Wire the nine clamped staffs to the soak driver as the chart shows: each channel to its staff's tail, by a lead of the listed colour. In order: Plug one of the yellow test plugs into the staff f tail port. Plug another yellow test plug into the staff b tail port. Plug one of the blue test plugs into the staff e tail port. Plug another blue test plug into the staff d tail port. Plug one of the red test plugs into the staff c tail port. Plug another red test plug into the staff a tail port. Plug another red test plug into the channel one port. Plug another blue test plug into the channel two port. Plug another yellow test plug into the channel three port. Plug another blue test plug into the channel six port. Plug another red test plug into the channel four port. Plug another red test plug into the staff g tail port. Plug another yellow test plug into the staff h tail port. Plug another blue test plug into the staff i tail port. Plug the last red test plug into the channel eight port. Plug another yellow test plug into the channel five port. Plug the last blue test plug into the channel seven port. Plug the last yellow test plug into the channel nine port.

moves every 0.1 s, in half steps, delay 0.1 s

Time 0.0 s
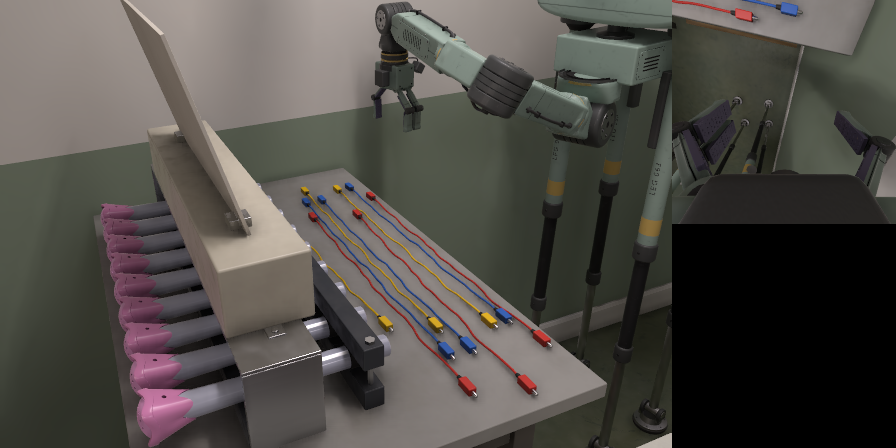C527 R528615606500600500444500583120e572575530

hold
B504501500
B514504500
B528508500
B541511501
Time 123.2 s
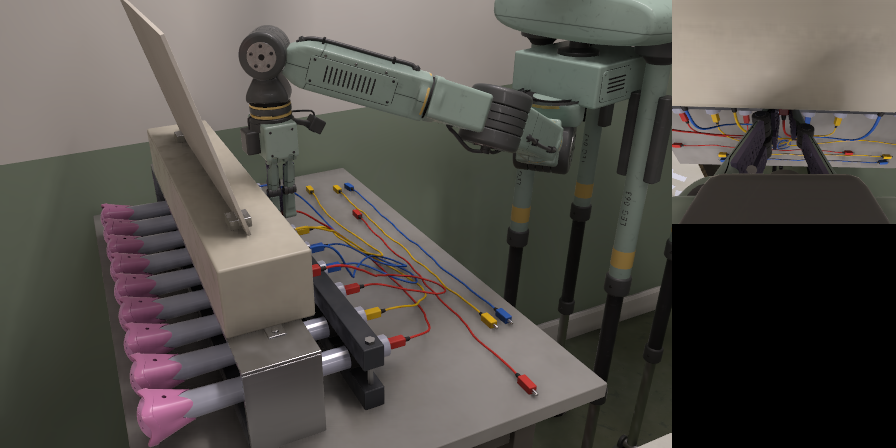C527 R472605471500600500457500590012e557573476

R487500494
R485500492
R483500493
R480502491
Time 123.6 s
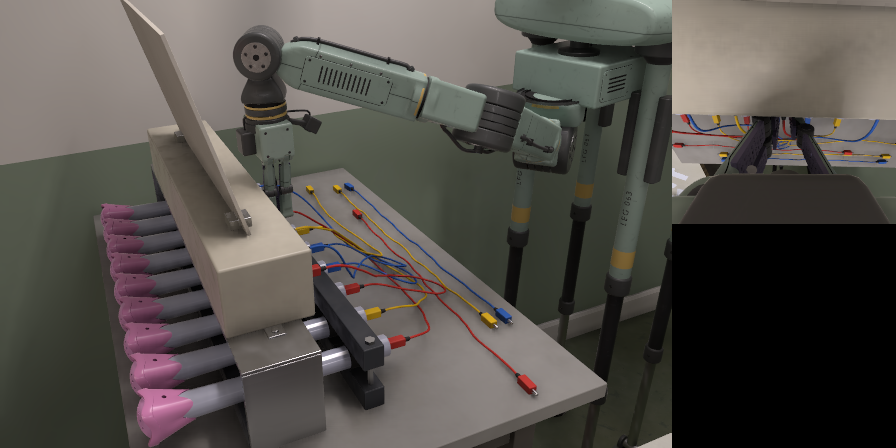C527 R471605470501600501457500590012e554574478

R481500493
R476502490
R498502500498500502500
hold
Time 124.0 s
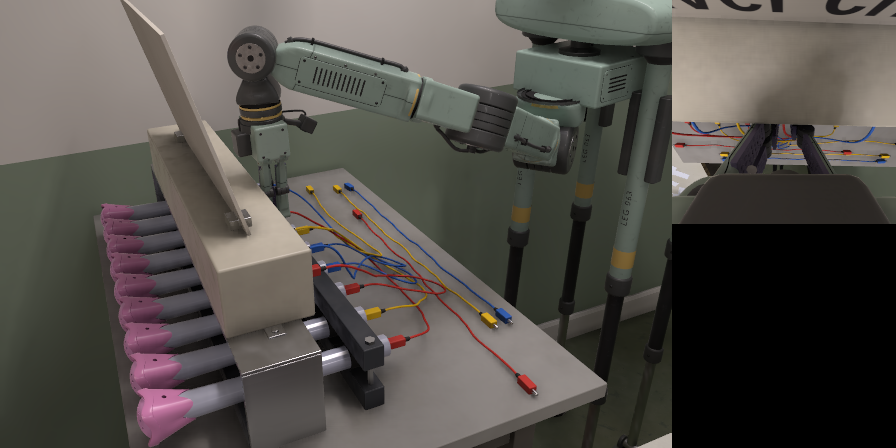C527 R470605470503600501457500590012e554574478

hold
R498500500500500502500
hold
hold
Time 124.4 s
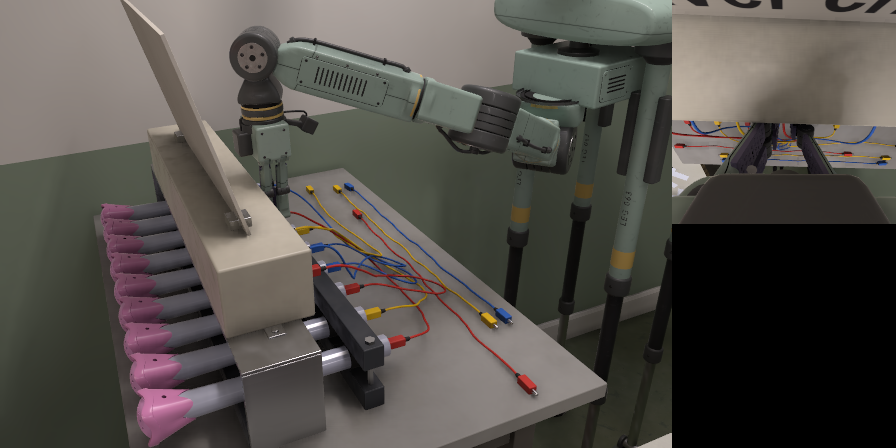C527 R470605470501600500457500590012e555574477

R500500502498500502500
R502500502
hold
hold
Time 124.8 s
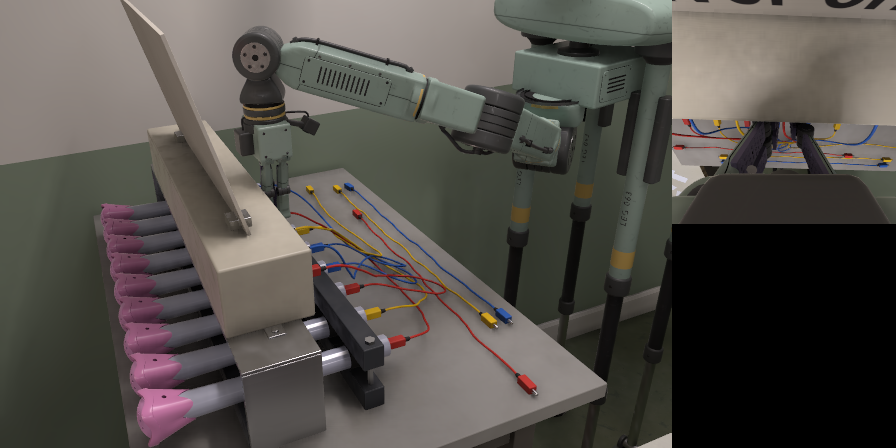C527 R470605470500600499457501590012e556574477

R502500502502500500511
hold
hold
hold
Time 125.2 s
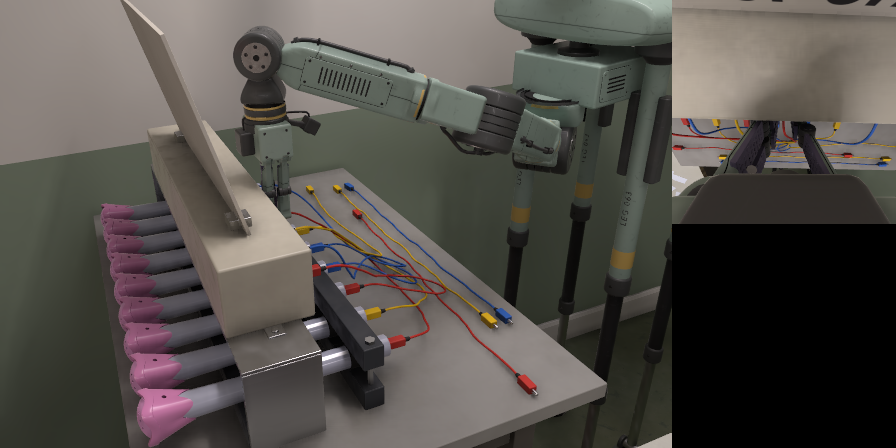C527 R471605470500600500457500590022e556574477

hold
hold
R505488503
R515466508
R526456522500508500500
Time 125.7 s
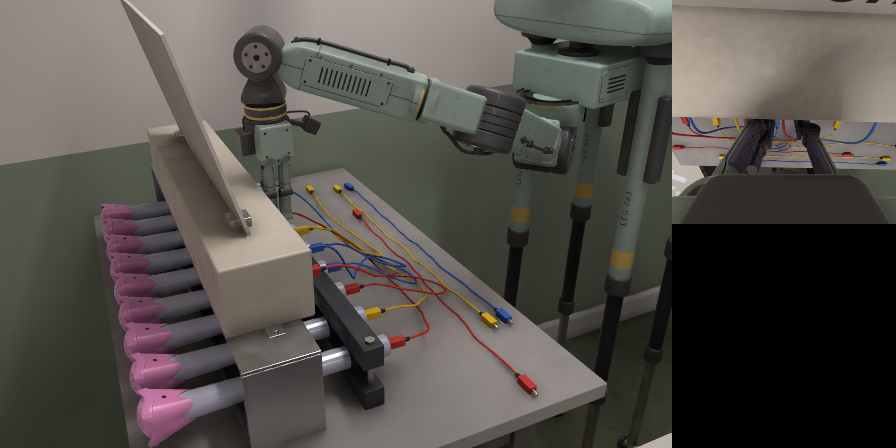C527 R471604471500600500457500590023e557572477

R534466545500522500500e531478493
R535486561500532500500e535486488
R534504569500536500500e532498485
R533516574502538498500e524504486
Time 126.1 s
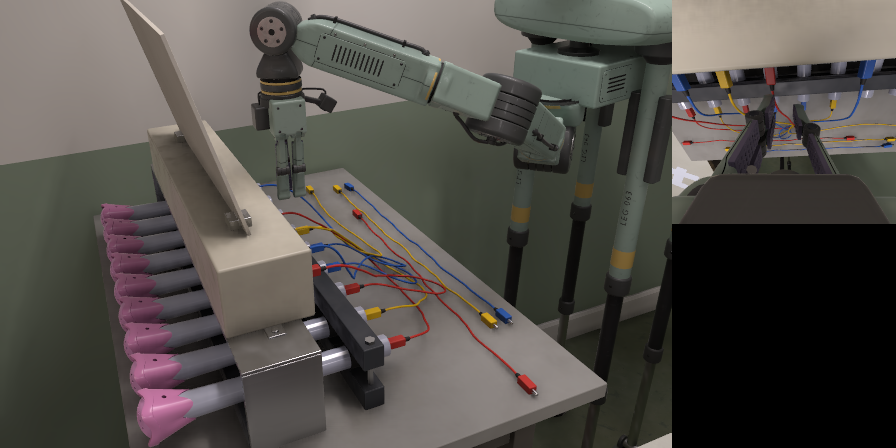C527 R478598480499600499472500596023e563570475

R531520576502540498500
R529522574502538500500
R529522574502538500500
R528522570502538498500
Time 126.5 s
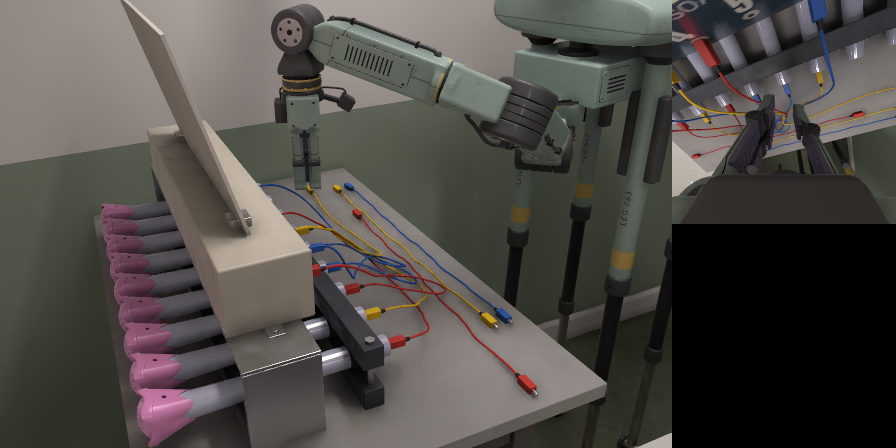C527 R485602496499600500500500600023e567572472

R529524574502540498500e499512494
R528524572502538500500e499510496
R528526570502538500500
R528528570502538500500
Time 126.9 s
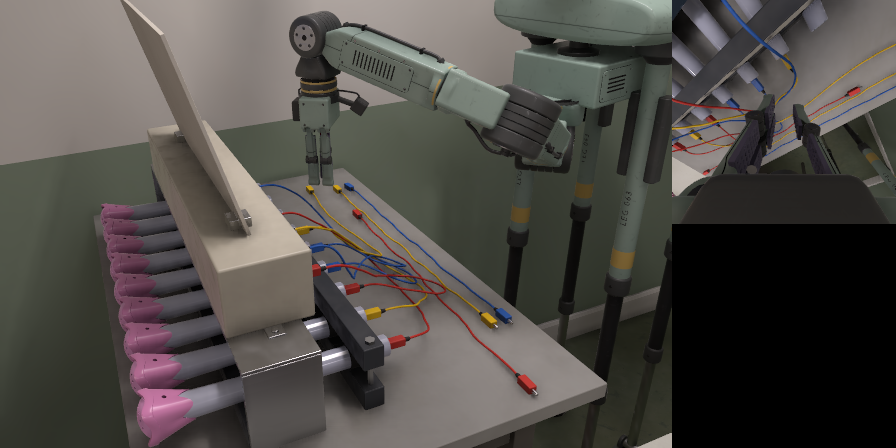C527 R491607511500600500528500596023e566574471

R528530572502538498500
R528532572500538498500e482514501
R526532569500538500500e480514503
R528532570502540500500e478516504
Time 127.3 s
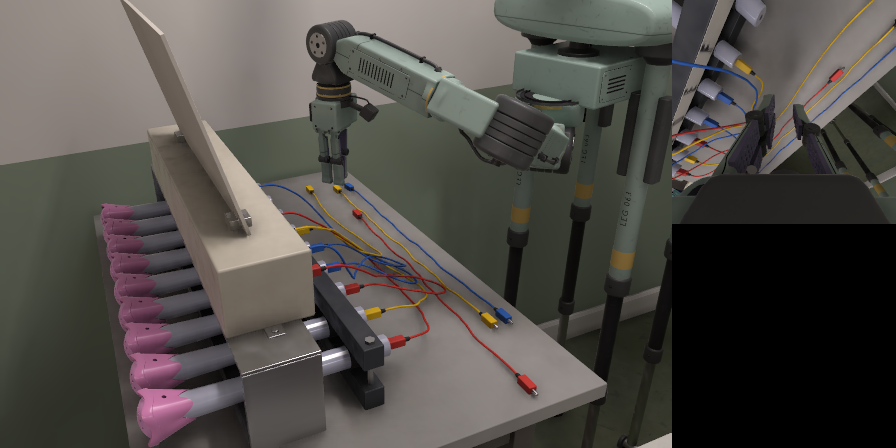C527 R497613526500600499553500585023e563578471

R528532568502538500500
R526534569502538500500
R525538567502538498500
R524546557500538498500
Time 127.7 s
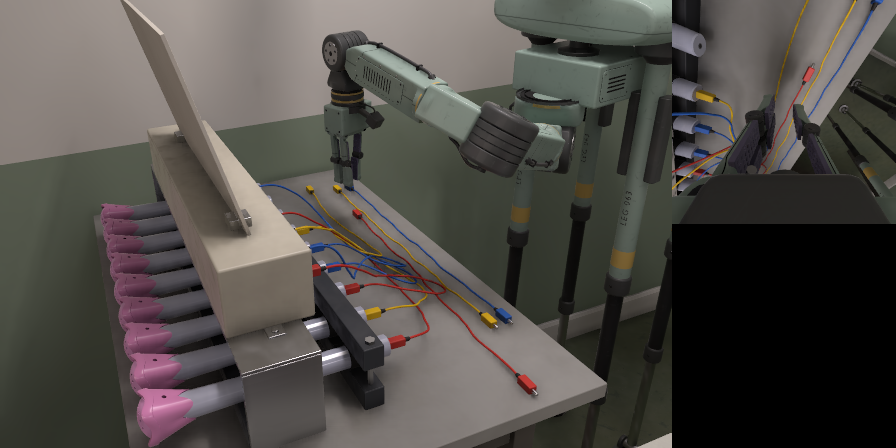C527 R502621541500600500575500566023e556582473

R517556544500538500500e475530506
R511558529502534500500e484532501
R506550511502526500500
R502532502500514500500
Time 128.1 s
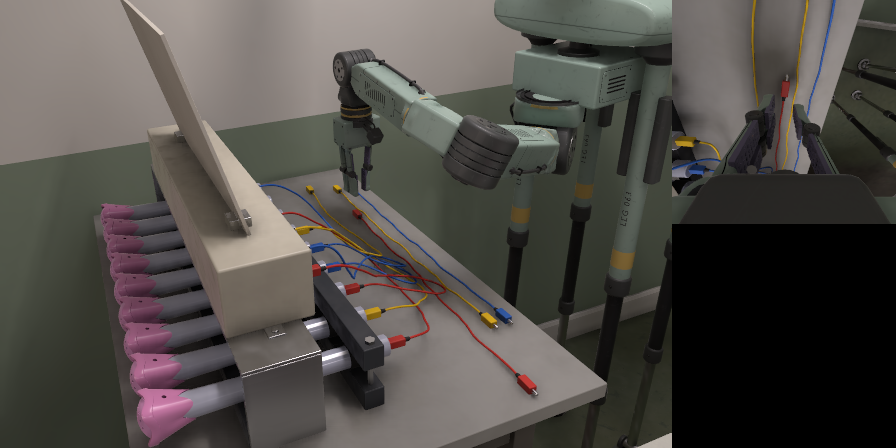C527 R506632549501600500589499545023e552588473

R500514500500506500500
hold
hold
hold
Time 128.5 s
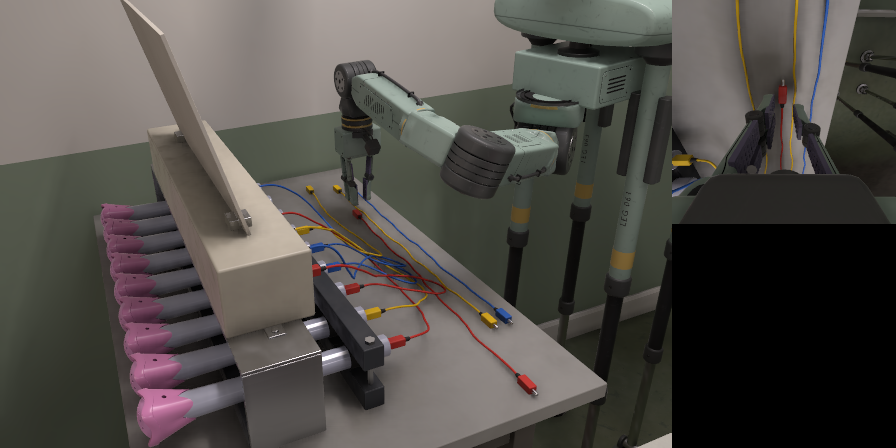C527 R506635549501600500591500541023e552590473

hold
R500514498500502500500
R497526496500504500500
R497536496500504500500
R500538498500504502500
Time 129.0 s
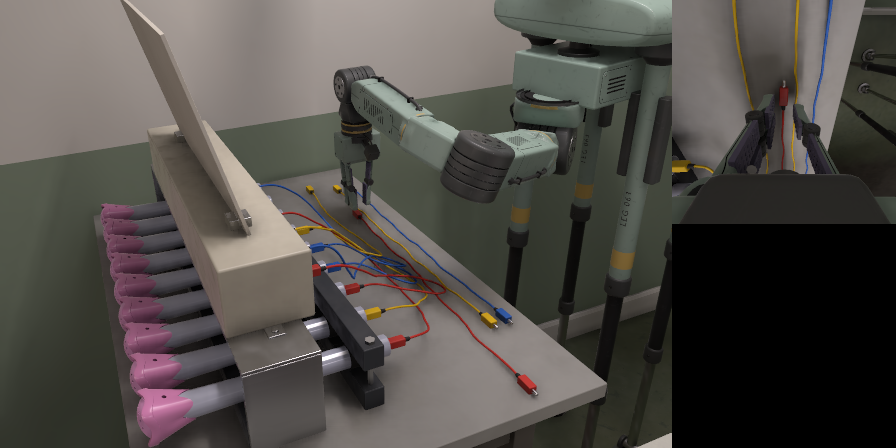C527 R505639548501600500592500539023e552592472

R500534500
R500526500500502500500
R500514500
hold
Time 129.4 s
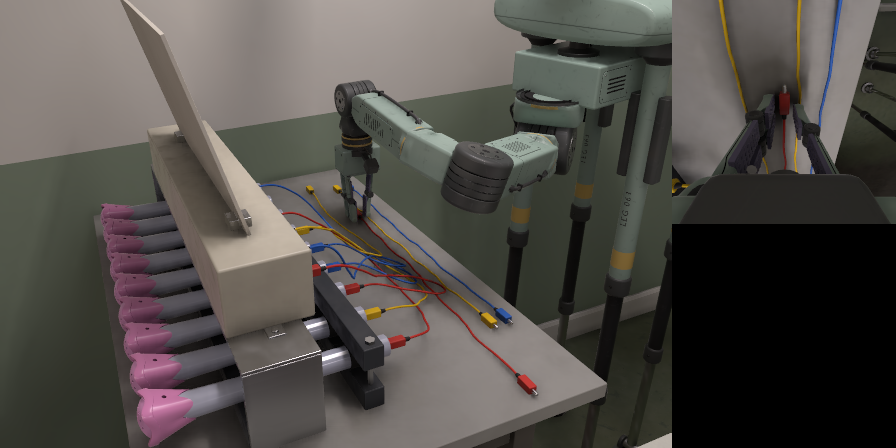C527 R505645548500600500593500537023e552596472

R500502500500500500477
hold
hold
hold
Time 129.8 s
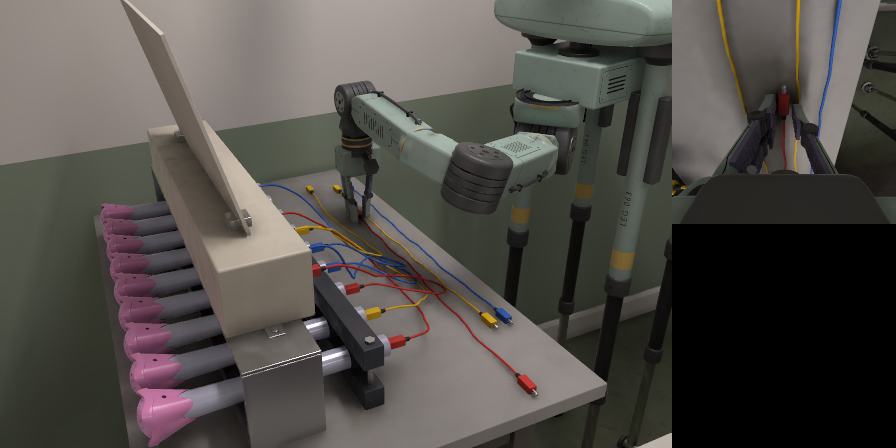C527 R505645548500600500593500537013e552596472

hold
hold
hold
hold
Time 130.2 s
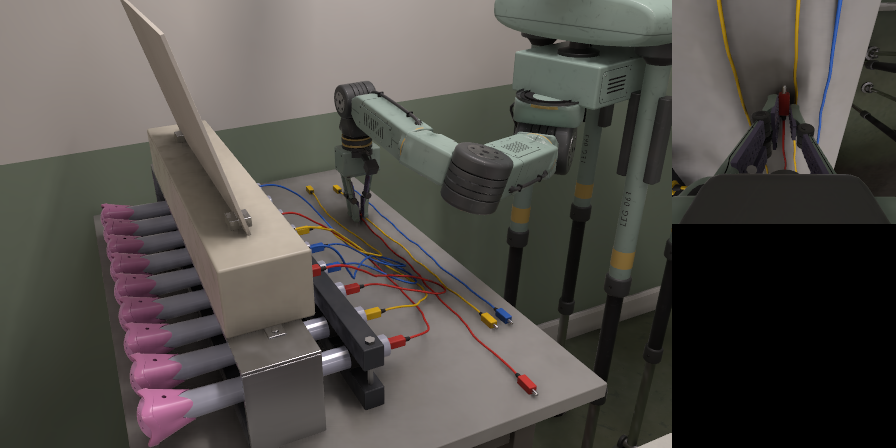C527 R505645548500600500593500537012e552596472

R502478498500498500500e506482499
R503454493500494500500e510472498
R503446491500482500500e512464500
R501450494500468500500
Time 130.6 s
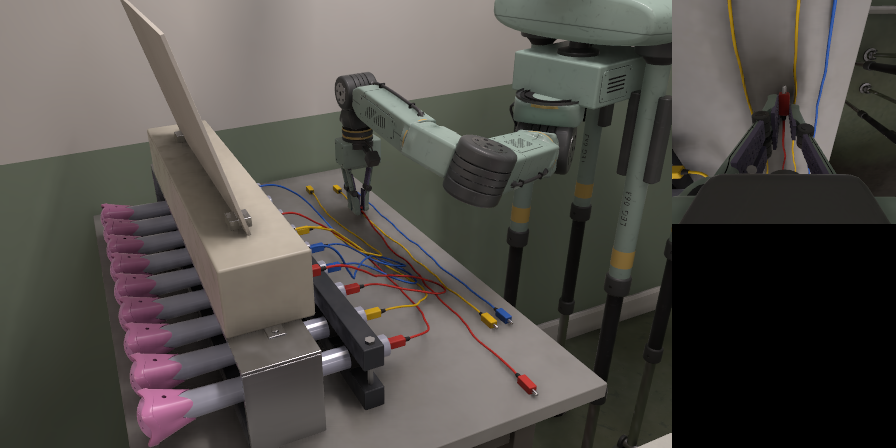C527 R506638547500600500590500543012e553591472

R497454494500462500500
R497454492500462500500
R490454489500462500500
R486456488500462500500
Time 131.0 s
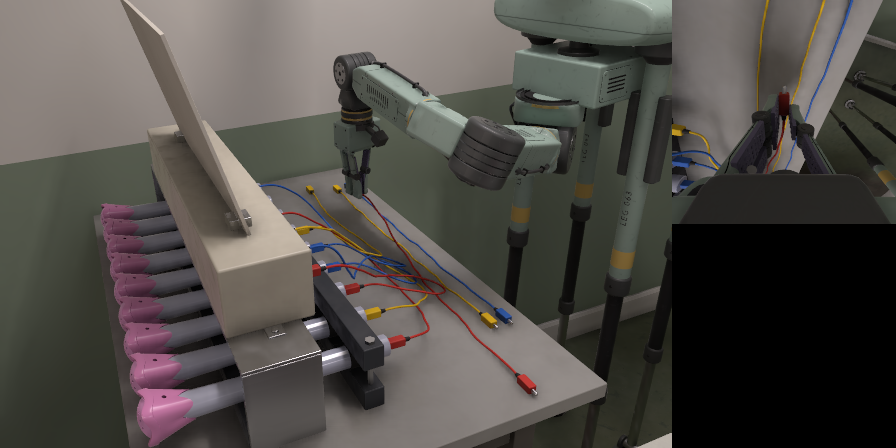C527 R505628546500600500575500566012e555584472

R478462488500462500500
R471464487500460500500e504466512
R467470485500460500500e502466514
R465472484500462500500
